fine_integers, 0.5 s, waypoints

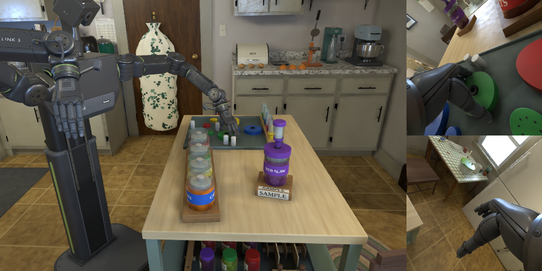R 478 -308 1185, 0 0 -100, 79 -62 0, 81, tips 13 -10 103, 18 89 104, 3 90 105, -11 90 102, -24 88 86. L 469 454 877, 0 0 -100, -91 43 0, 81, tips 13 10 103, 18 -90 104, 3 -88 105, -10 -84 102, -23 -83 88. Base. Camera 1117 -711 1447, -51 76 -39, 84 55 -2
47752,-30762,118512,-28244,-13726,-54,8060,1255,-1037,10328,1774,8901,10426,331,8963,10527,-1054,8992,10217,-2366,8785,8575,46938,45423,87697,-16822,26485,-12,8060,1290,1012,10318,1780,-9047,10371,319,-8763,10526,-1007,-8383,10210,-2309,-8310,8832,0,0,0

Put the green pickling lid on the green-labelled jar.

47757,-30736,118519,-28245,-13727,-50,8060,1252,-1034,10329,1776,8898,10428,330,8961,10529,-1056,8989,10218,-2367,8783,8577,46948,45425,89500,-17064,26354,-14,7058,1190,-264,10587,1770,-8101,10674,327,-7866,10504,-1013,-8095,10199,-2315,-8036,8920,4,2,0
